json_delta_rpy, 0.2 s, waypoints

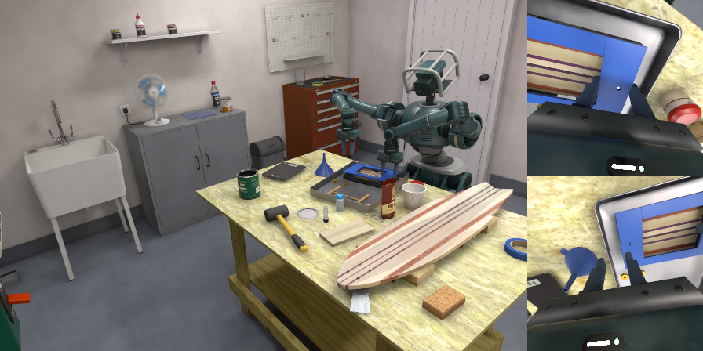R 427 -190 132, -1 2 -100, -23 97 2, 35. L 378 34 52, 5 1 -100, -21 98 0, 52. Base. Camera 1762 1051 794, -49 -77 -39, -82 57 -8

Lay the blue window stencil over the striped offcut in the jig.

{"left": {"position": {"x": -0.1, "y": 0.0, "z": -4.5}, "rotation": {"roll": -0.2, "pitch": -0.3, "yaw": 0.0}, "grip": 0.36}}
